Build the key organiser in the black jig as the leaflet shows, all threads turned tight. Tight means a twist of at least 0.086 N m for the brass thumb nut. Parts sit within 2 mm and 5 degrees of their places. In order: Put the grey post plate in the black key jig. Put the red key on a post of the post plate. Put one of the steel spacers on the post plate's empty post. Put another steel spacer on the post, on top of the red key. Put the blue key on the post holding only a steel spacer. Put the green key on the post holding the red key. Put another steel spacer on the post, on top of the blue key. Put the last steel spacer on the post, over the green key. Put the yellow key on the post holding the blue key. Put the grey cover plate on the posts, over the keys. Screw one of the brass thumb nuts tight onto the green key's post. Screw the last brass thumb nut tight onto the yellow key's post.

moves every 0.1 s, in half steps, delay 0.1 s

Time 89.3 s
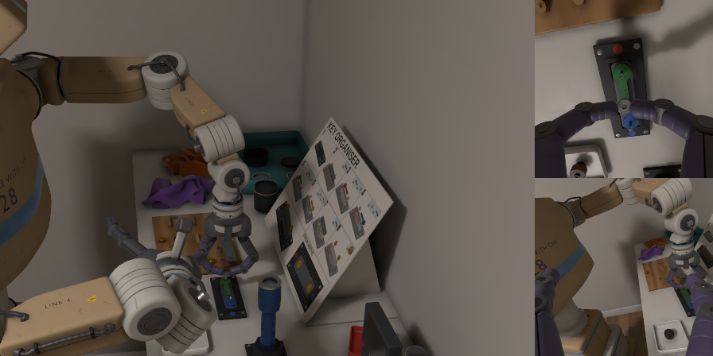C527 R463652497477507597592533520126t500426646i500574647e418644418 L487718563499600500599501512010t500514630i500487630e453629600

L507512450499486498500
L502512476
L500510494
hold
hold
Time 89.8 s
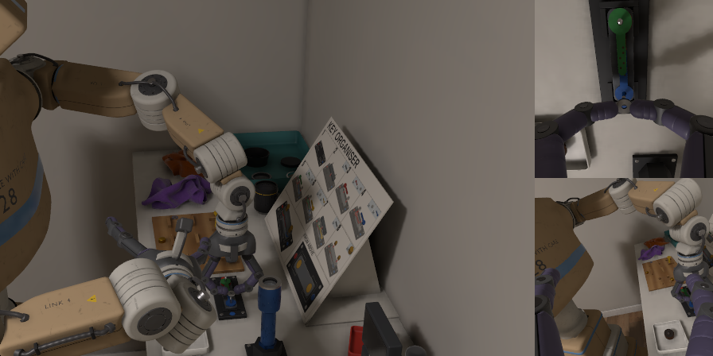C527 R463652497477507597592533520126t500426646i500574647e419644418 L489721556500600500598500518010t500514630i500487630e451633590

hold
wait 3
L495496505
hold
hold
hold
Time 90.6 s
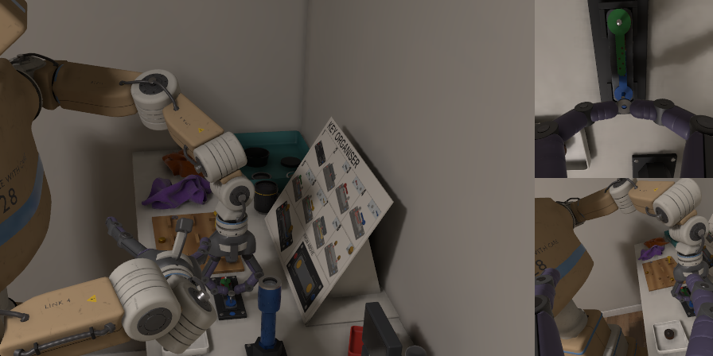C527 R463652497477507597592533520126t500426646i500574647e418644418 L489721556500600500598500518010t500514630i500487630e451633591

L495502505
L495506505
L495508505
L495510503
L495510503
L495508503
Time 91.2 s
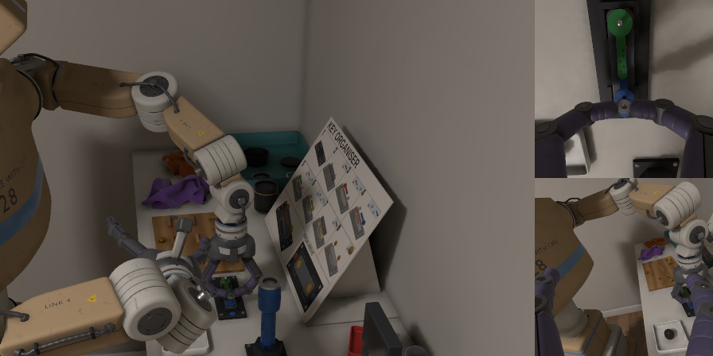C527 R463652497477507597592533520126t500426646i500574647e418644418 L489723556500600500598500518010t500514630i500487630e451635591

L497506503
L497506503
L495506503
L495504503
hold
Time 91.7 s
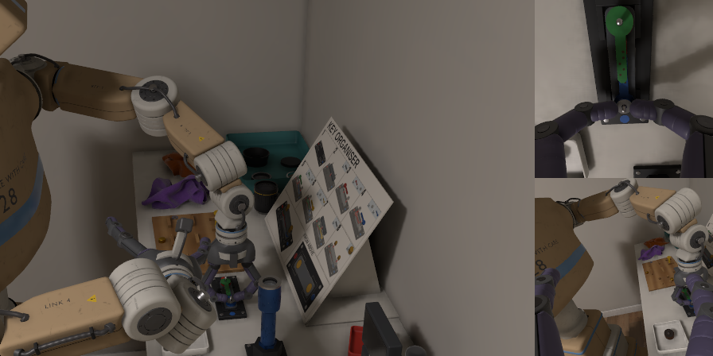C527 R463652497477507597592533520126t500426646i500574647e418644418 L489726556500600500598500518010t500514630i500487630e451636590

hold
hold
Lt500499499i500502499
Lt500499500i500501500
Lt500502500i500498500
Lt500503500i500497500
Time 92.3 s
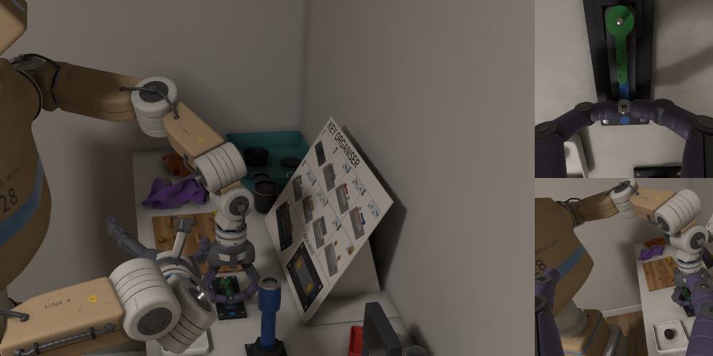C527 R463652497477507597592533520126t500426646i500574647e418644418 L489726556500600500598500518010t500514630i500487631e451636590

hold
hold
L496492505
L496484505
L494472509502500499500
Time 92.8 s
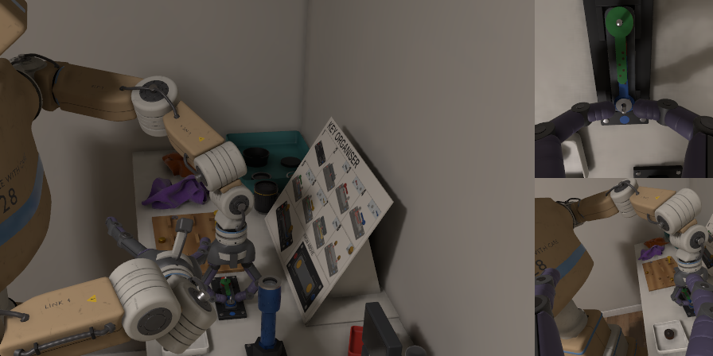C527 R463652497477507597592533520126t500426646i500574647e418644418 L489725556500600500598500518016t500517630i500484631e451635591

L486458519507504496500
L477458537514510495500e508456525
L469470562519516493500e505454536
L458482584522522494500e505454549
L449490602524528494500e502456552
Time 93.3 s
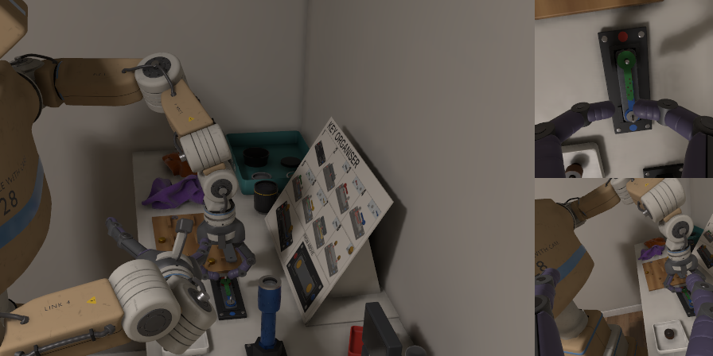C527 R463652497477507597592533520126t500426646i500574647e418644418 L483717569507599513600492506016t500517630i500484631e452624601

L443500611526530497500e501470556
L445500609525530499500e499478549
L445498609525530499500
L444498613525528501500
L444498613522528504500
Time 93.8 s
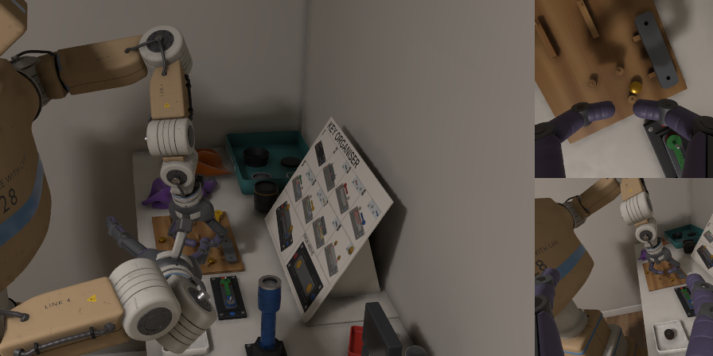C527 R463652497477507597592533520126t500426646i500574647e418644418 L469717599516593532597491476016t500517630i500484631e452617617

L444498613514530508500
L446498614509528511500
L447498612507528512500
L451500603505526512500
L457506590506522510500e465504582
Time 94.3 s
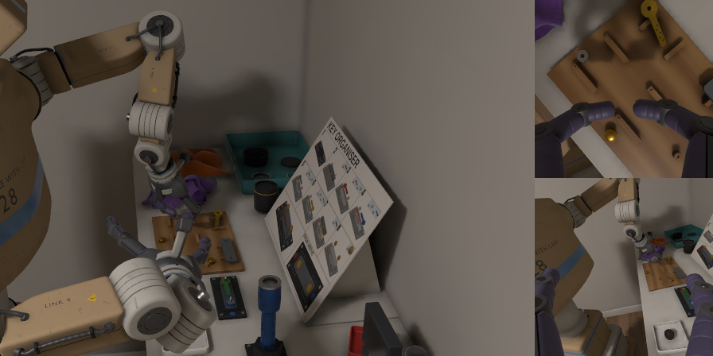C527 R463652497477507597592533520126t500426646i500574647e418644418 L455717629518592535587502451016t500517630i500484631e446616642

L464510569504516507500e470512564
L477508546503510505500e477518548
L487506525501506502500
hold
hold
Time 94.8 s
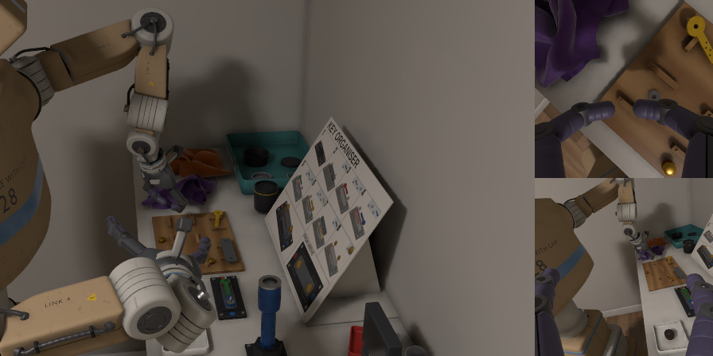C527 R463652497477507597592533520126t500426646i500574647e419644418 L450719641517592535582506443016t500517630i500484631e440618653

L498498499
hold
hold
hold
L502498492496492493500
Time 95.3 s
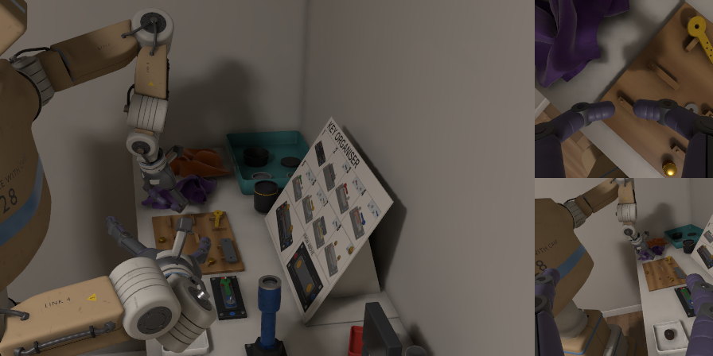C527 R463652497477507597592533520126t500426646i500574647e419644418 L450719641517592535582507443016t500517630i500484631e440618653

L509498482488480484500
L517498467478460473500
L525498455471442463500
L531498448465436461500
L529498448464440465500
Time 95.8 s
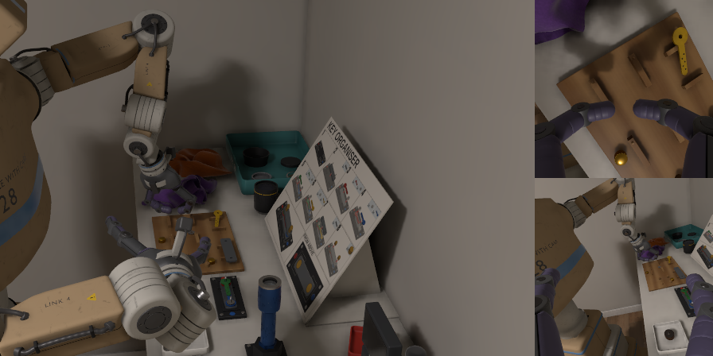C527 R463652497477507597592533520126t500426646i500574647e419644418 L456719631529592525595475482016t500517630i500484631e441620652

L521498460473452476500
L513498477483470487500
L505496489491486494500
hold
L498498501
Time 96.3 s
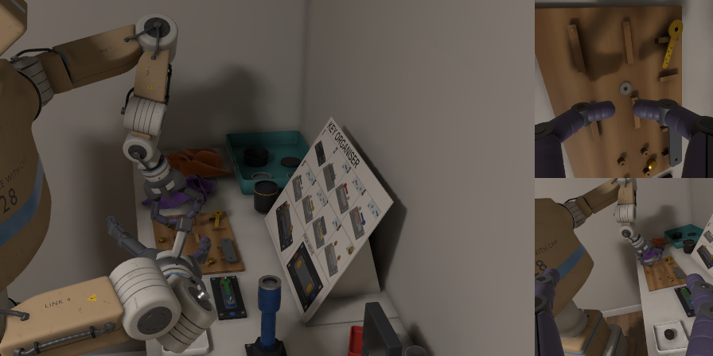C527 R463652497477507597592533520126t500426646i500574647e419644418 L460719624535592520592463510016t500517630i500484631e443620650

hold
L498500501499500502500
L501502502495500511500
L507508506488500522500
L512514509481500532500e458526563
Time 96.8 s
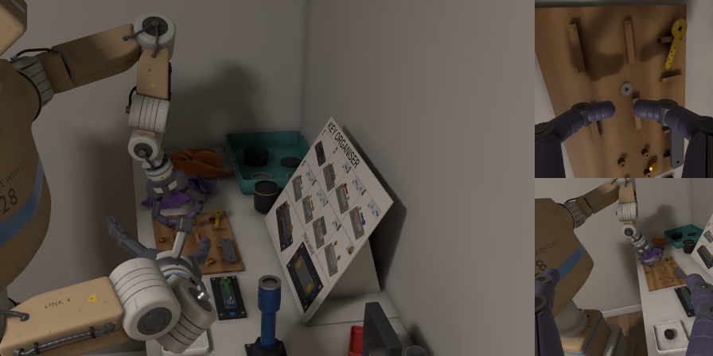C527 R463652497477507597592533520126t500426646i500574647e419644418 L460721625527595516595471512016t500517630i500484631e439621655

L516518511477500537500e465538553
L513520512478500535500e483530524
L510520509484500529500e498522506
L503516503492500514500e505516497
L498512499497500503500
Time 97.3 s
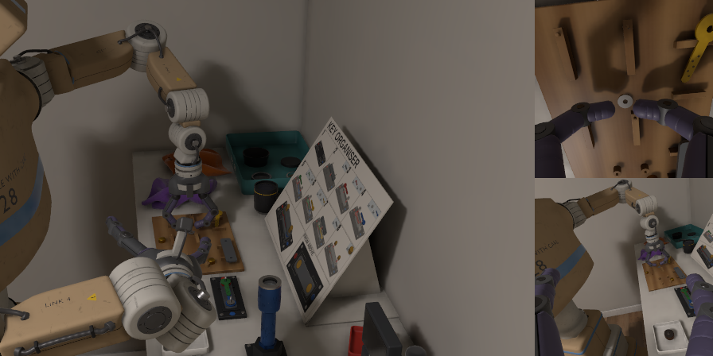C527 R463652497477507597592533520126t500426646i500574647e419644418 L463727627500600500599500515016t500517630i500484631e435628662

L496510499
L498508499
hold
hold
hold
hold
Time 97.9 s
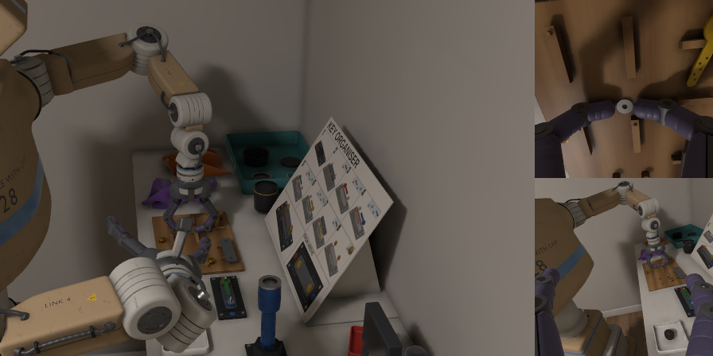C527 R463652497477507597592533520126t500426646i500574647e419644418 L463728627500600500599500514016t500517630i500484631e435629662

L498498501
Lt500494500i500505500
L498498499
Lt500494500i500505500
Lt500501500i500501500
L496498499t500499498i500504497
Li500505497
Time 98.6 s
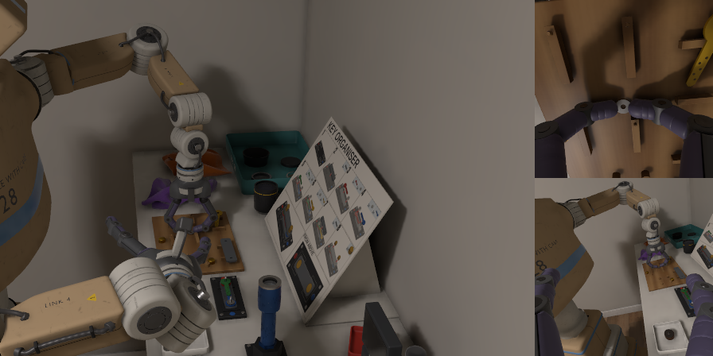C527 R463652497477507597592533520126t500426646i500574647e419644418 L463728627500600500599500515009t500513630i500487631e435629662

L498498499t500497498
hold
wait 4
L501498498
hold
L499498498
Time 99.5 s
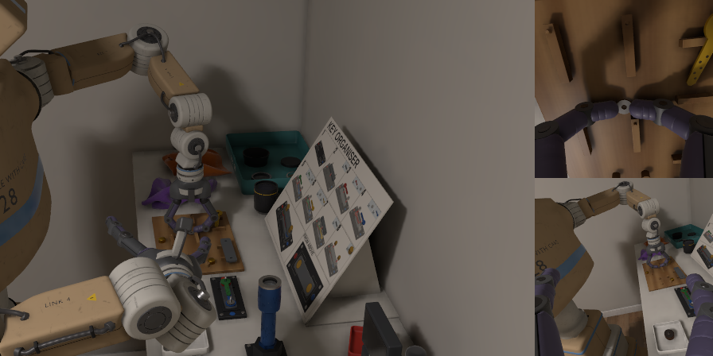C527 R463652497477507597592533520126t500426646i500574647e419644418 L464729626500600500599500514009t500513630i500487630e435629662

hold
hold
L498488499
L498476499
L499460496
L504450486
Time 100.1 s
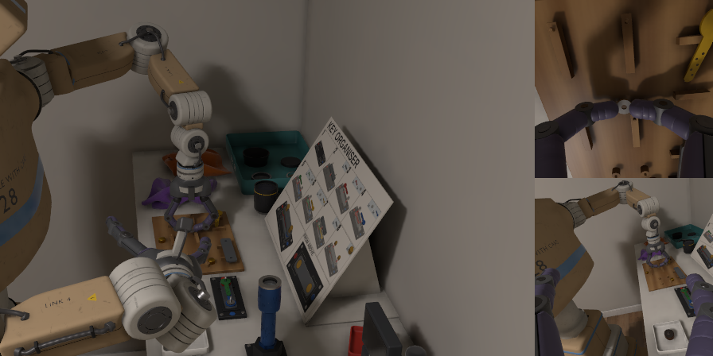C527 R463652497477507597592533520126t500426646i500574647e419644418 L464725626500600500599500515009t500513630i500488630e435627662

L514458464
L523472438
L534486412500498500500
L544494394500496500500e560496400
L547498382e558500387
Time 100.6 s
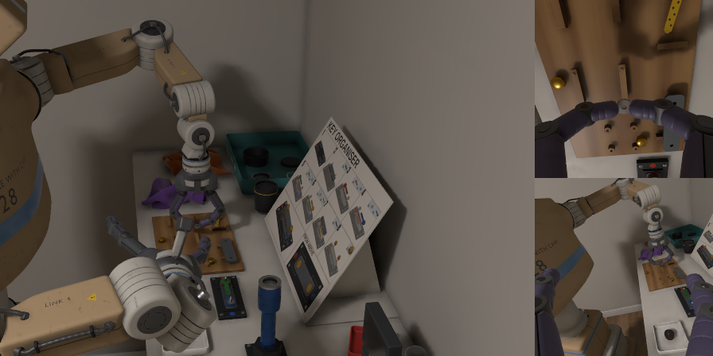C527 R463652497477507597592533520126t500426646i500574647e419644418 L470718610500600500599500516009t500513630i500488630e445623646

L546498384500498500500e546506384
L546498386e536510383
L541498397499498498500e522510388
L531502417499498498500
L522510444
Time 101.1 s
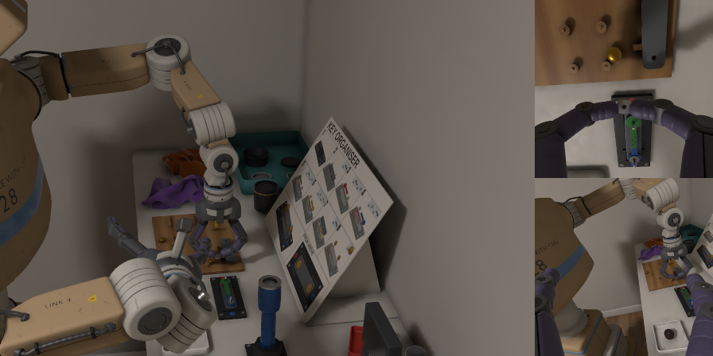C527 R463652497477507597592533520126t500426646i500574647e418643418 L483718580499600500598501518009t500513630i500488630e454625616

L512512472
L503510490
L500506500
hold
hold
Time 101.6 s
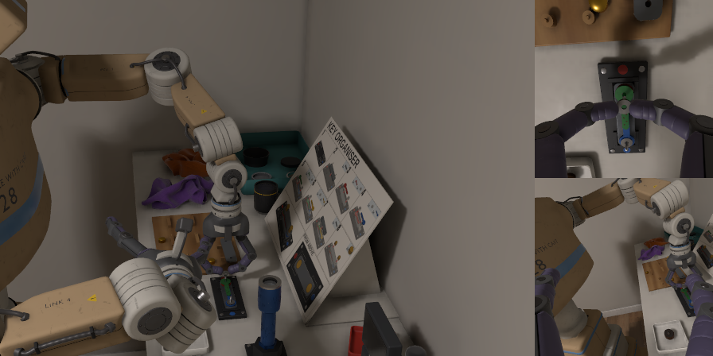C527 R463652497477507597592533520126t500426646i500574647e418643418 L486721574500600500598500518009t500513630i500488630e454628611

L495498503500498500500
hold
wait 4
L497496503
hold
hold
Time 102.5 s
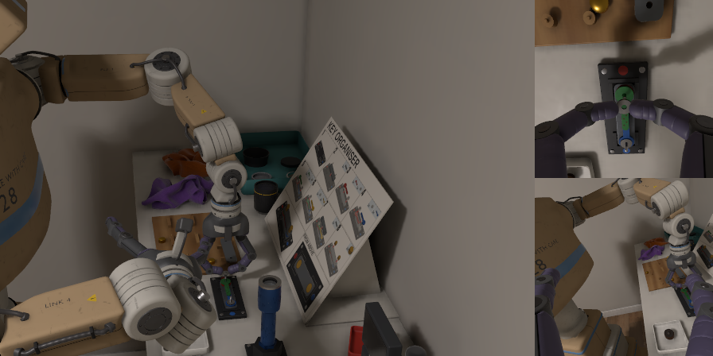C527 R463652497477507597592533520126t500426646i500574647e418643418 L485721574500600500598500519009t500513630i500488630e454628612

hold
L499502504
L499508504
L497510503
L495510503
L497510503
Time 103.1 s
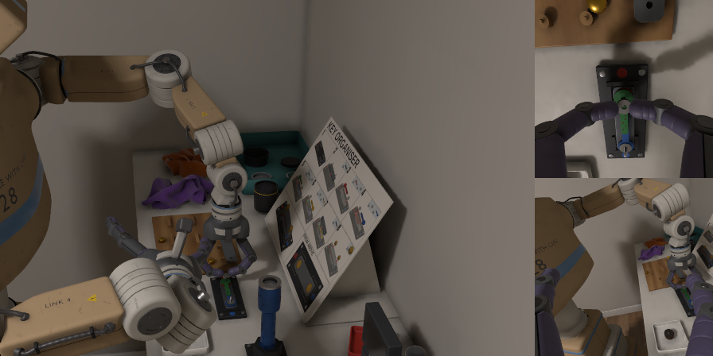C527 R463652497477507597592533520126t500426646i500574647e418643418 L485723574500600500598500519009t500513630i500488630e454629611

L497510503
L498508501
L498504501
hold
hold
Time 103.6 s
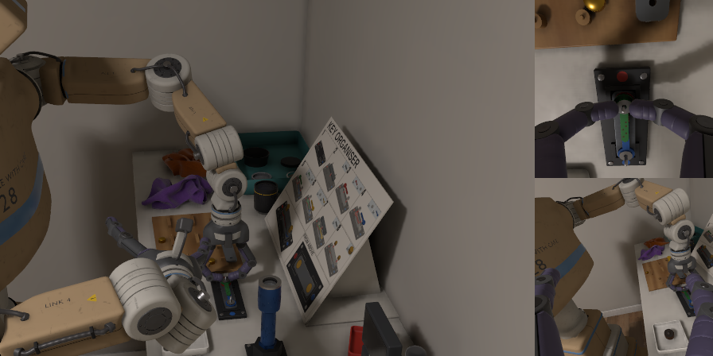C527 R463652497477507597592533520126t500426646i500574647e418643418 L486726574500600500598500519009t500513630i500488630e454631611

Lt500498499i500503499
Lt500499500i500501500
Lt500501500i500499500
Lt500503500i500497500
hold
hold
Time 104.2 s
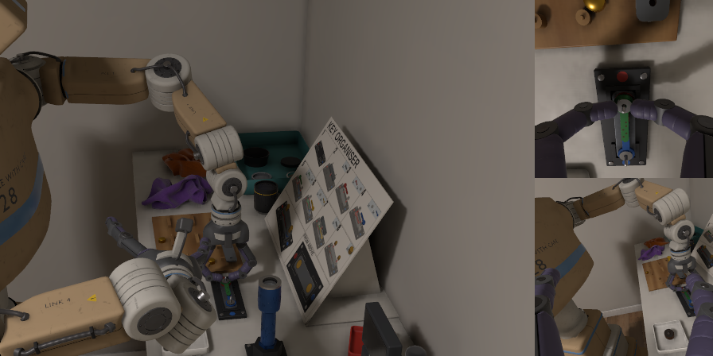C527 R463652497477507597592533520126t500426646i500574647e418643418 L486726574500600500598500519013t500515630i500485631e454631611

Lt500501500
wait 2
L497488503
L496476505501496498500
L493462519501478490500
L489458534502458484500
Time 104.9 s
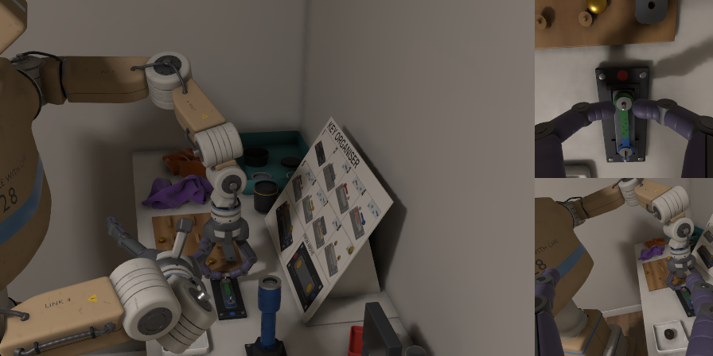C527 R463652497477507597592533520126t500426646i500574647e418643418 L485722575501600501598499522015t500516630i500485631e454628615

L485468554500434477500
L483482568497414474500e490494574
L481492576491402473500e486490567
L482498574485400471500e484494560
L481500576479402469500e482500559
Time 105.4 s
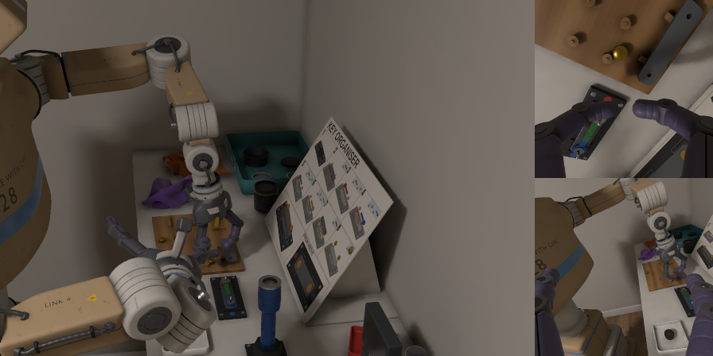C527 R463652497477507597592533520126t500426646i500574647e418644418 L482717591522597506555482582015t500516630i500485631e451625634

L483498578477404469500e481500555
L481498576473404470500e476502558
L481500576468404473500
L483498578462404479500
L483498576459406485500
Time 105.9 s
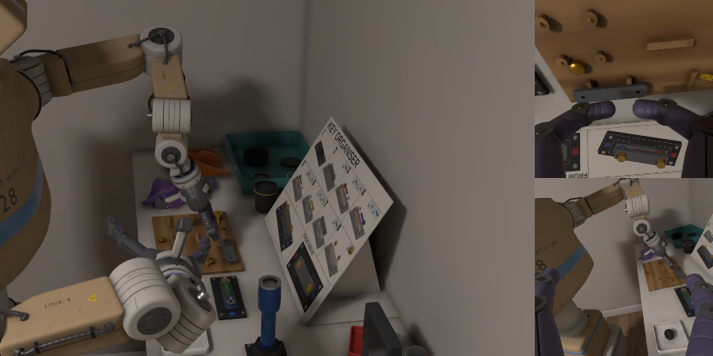C527 R463652497477507597592533520126t500426646i500574647e419644418 L478717612541591511466504594015t500516630i500485631e443627652

L483498576458408486500
L483498576459408489500e442510567
L485498570461414489500e444510559
L486500565463420490500
L489504547473442493500
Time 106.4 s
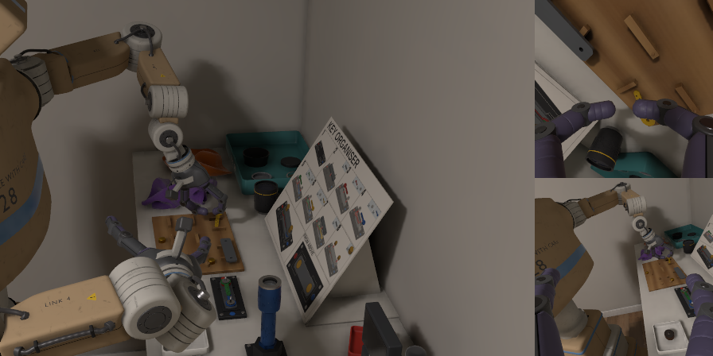C527 R463652497477507597592533520126t500426646i500574647e419644418 L475717632542590511412537530015t500516630i500485631e426631670

L494506529485464496500
L496504514494484498500
hold
hold
hold
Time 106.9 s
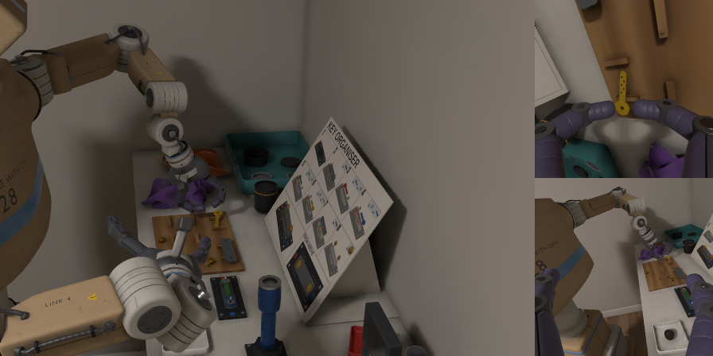C527 R463652497477507597592533520126t500426646i500574647e419644418 L474718638541590512409541505015t500516630i500485631e423632673

hold
hold
L499496496
hold
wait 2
L504504501503498513500
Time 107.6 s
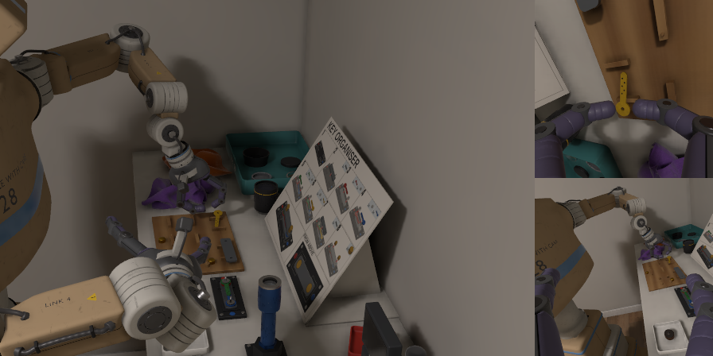C527 R463652497477507597592533520126t500426646i500574647e419644418 L474718637541590512409541505015t500516630i500485631e423632673

L510510501507496529500
L517516498511494544500
L519520499513494551500e585482409
L515522500513494545500e575490407
L512518501509494534500e558498416
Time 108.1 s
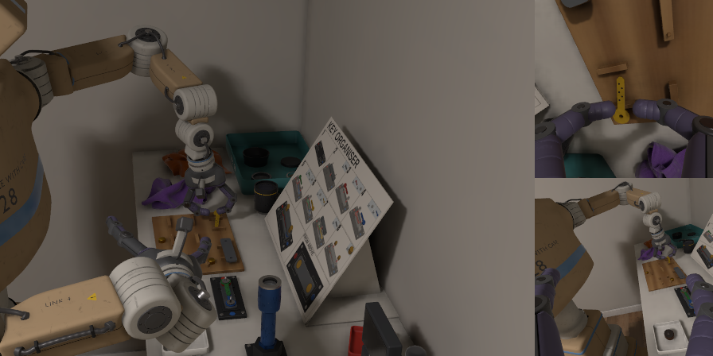C527 R463652497477507597592533520126t500426646i500574647e419644418 L477723638508598520400507503015t500516630i500485631e441629655

L504514501505496520500e536502445
L499508502e515502477
L497508503
L499504504
hold
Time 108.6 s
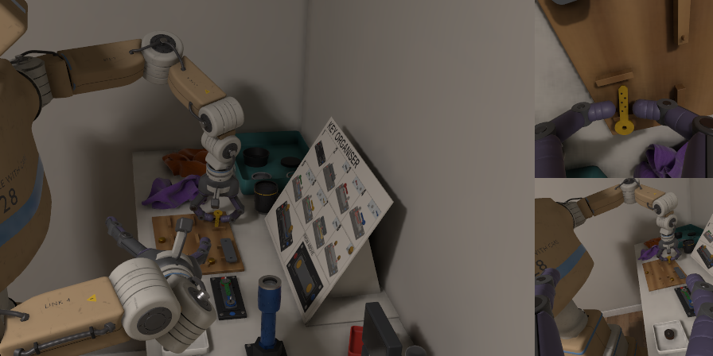C527 R463652497477507597592533520126t500426646i500574647e418644418 L478727638495597523400495501015t500516630i500484631e445630648

hold
hold
Lt500494500i500505500
hold
Li500505500
Lt500497500i500505500
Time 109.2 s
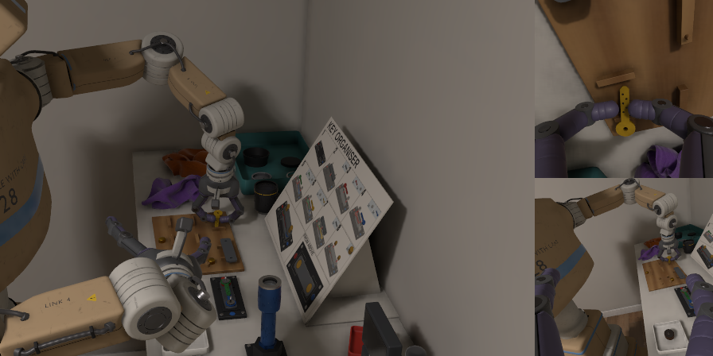C527 R463652497477507597592533520126t500426646i500574647e418644418 L478727638495597523400495501005t500511630i500489631e445630648

Lt500497500i500505500
Lt500497500i500505500
Lt500500499i500503498
Lt500499498i500504497
hold
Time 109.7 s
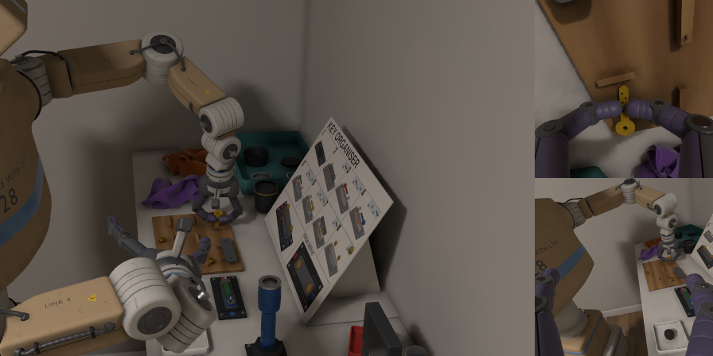C527 R463652497477507597592533520126t500426646i500574647e418644418 L478727638495597523400495501003t500511631i500491631e445630648

Lt500496498i500504498
hold
hold
L498488499500502500500
L497476497500506500500
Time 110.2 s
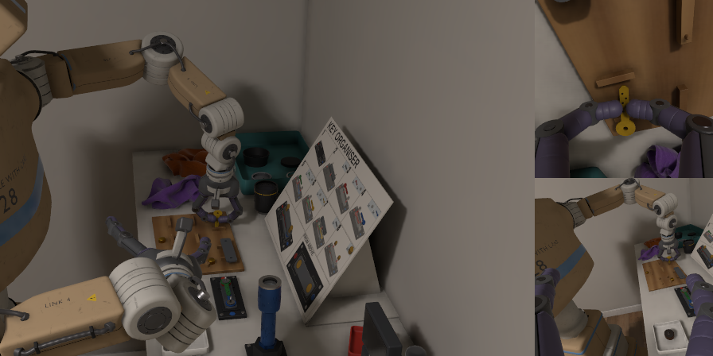C527 R463652497477507597592533520126t500426646i500574647e418644418 L478726638495597523400495501003t500510631i500491632e445629648

L498462483495518503500
L503454468488536507500
L504464447485560510500
L507478429482580512500e511482474
L508490419483592510500e516486463
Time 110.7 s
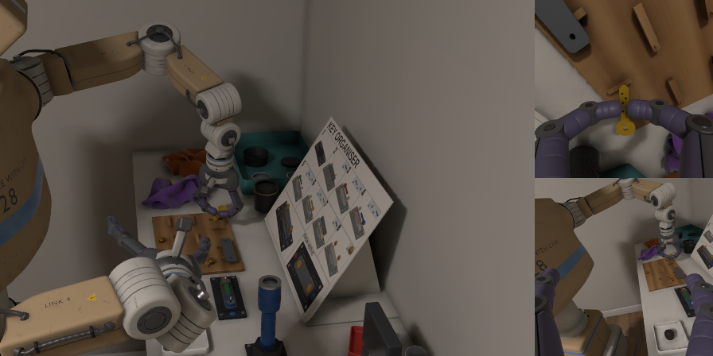C527 R463652497477507597592533520126t500426646i500574647e418644418 L479718627497599515411491545003t500510631i500491632e445623647

L509496415481596507500e517490461
L509496415482598505500e514490464
L509496415483598502500e515496461
L506498417484598500500e513494460
L509498415486600498500
